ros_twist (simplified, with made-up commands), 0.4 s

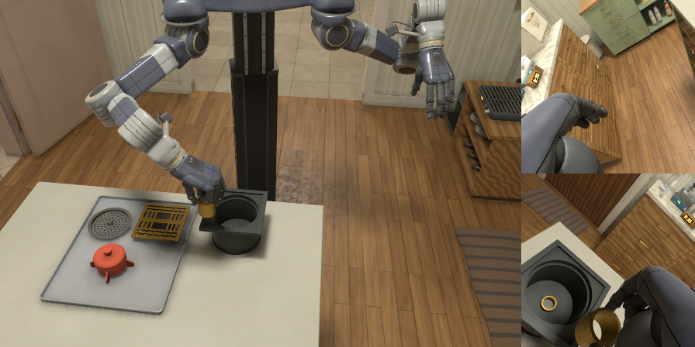R 553 -189 191, 0 0 -100, 14 99 0, 23, tips 15 20 124, 15 71 125, 6 45 63, -10 43 56, -22 41 51. L 354 399 280, 0 0 -100, -100 0 0, 96, tips 15 12 123, 21 -106 124, 4 -106 125, -13 -107 122, -28 -104 102. Base. Camera 1313 -158 904, -76 9 -65, 13 99 -1

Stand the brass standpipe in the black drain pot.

right_twist: {linear: {x: -0.102, y: 0.149, z: 0.060}, angular: {x: 0.01, y: 0.02, z: 0.52}}
right_gripper: {position: 0.008}
right_thumb: {thumb_x: -0.002, thumb_y: 0.000, thumb_z: 0.002}
right_index: {index_x: 0.000, index_y: 0.000, index_z: 0.000}
right_middle: {middle_x: 0.000, middle_y: 0.000, middle_z: 0.000}
right_ring: {ring_x: 0.000, ring_y: 0.000, ring_z: 0.000}
right_little: {little_x: 0.000, little_y: 0.000, little_z: 0.000}
left_twist: {linear: {x: 0.000, y: 0.002, z: -0.001}, angular: {x: 0.00, y: 0.00, z: 0.00}}
left_gripper: {position: 0.096}
left_thumb: {thumb_x: 0.000, thumb_y: 0.000, thumb_z: 0.000}
left_index: {index_x: 0.000, index_y: 0.000, index_z: 0.000}
left_middle: {middle_x: 0.000, middle_y: 0.000, middle_z: 0.000}
left_ring: {ring_x: 0.000, ring_y: 0.000, ring_z: 0.000}
left_little: {little_x: 0.000, little_y: 0.000, little_z: 0.000}
cmd_vel: {linear: {x: 0.000, y: 0.000}, angular: {z: 0.000}}
